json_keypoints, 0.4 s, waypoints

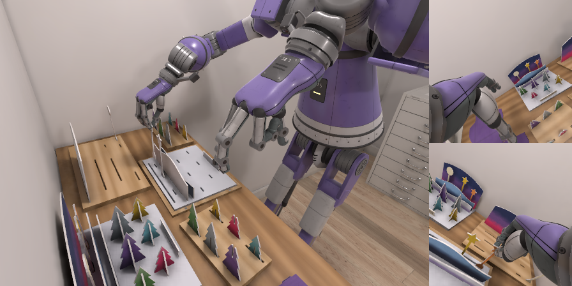R 464 -261 974, 12 1 -99, 99 2 12, 0, tips 15 41 124, 24 54 125, 7 54 125, -11 43 55. L 462 202 1136, 0 0 -100, -100 0 0, 96, tips 15 12 123, 23 -106 124, 6 -106 125, -10 -41 66. Base. Camera 688 436 1337, -47 -71 -52, -84 54 3
{"right": {"points": [450.1, -261.8, 1093.4, 454.3, -261.3, 973.1, 474.2, -261.0, 975.4], "thumb": [15.3, 40.7, 123.8], "index": [23.6, 54.1, 125.3], "middle": [6.6, 53.8, 125.0], "ring": [-10.8, 42.8, 55.3]}, "left": {"points": [461.9, 202.2, 1255.9, 403.8, 202.1, 1135.9, 519.8, 202.2, 1135.8], "thumb": [15.1, 12.3, 123.0], "index": [23.2, -105.6, 124.3], "middle": [5.9, -106.2, 125.3], "ring": [-10.2, -40.7, 66.0]}, "base": [0.0, 0.0, 0.000]}

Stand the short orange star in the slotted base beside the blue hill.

{"right": {"points": [449.5, -262.3, 1065.8, 454.1, -261.5, 945.5, 473.9, -260.9, 947.9], "thumb": [17.0, 52.9, 119.1], "index": [21.8, 47.2, 122.3], "middle": [6.2, 48.0, 122.0], "ring": [-10.8, 42.9, 55.3]}, "left": {"points": [461.8, 202.1, 1256.0, 403.7, 202.0, 1136.0, 519.7, 202.1, 1135.9], "thumb": [15.1, 12.0, 123.1], "index": [22.6, -105.7, 124.2], "middle": [5.5, -106.2, 125.3], "ring": [-10.2, -40.7, 65.9]}, "base": [-0.2, 0.1, 0.000]}
